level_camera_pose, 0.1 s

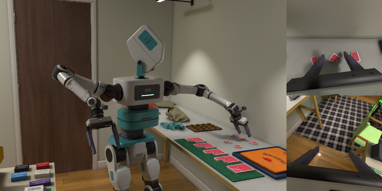R -175 499 1283, 33 82 -47, -82 1 -57, 128. L 789 613 1952, 49 82 29, 51 0 -86, 81. Base. Camera 664, 0 17 99, 100 -2 0
R456625571533582453418501443128 L697653738549582529551500414081 B500500500

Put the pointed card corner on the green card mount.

L697654738549582529550500414081
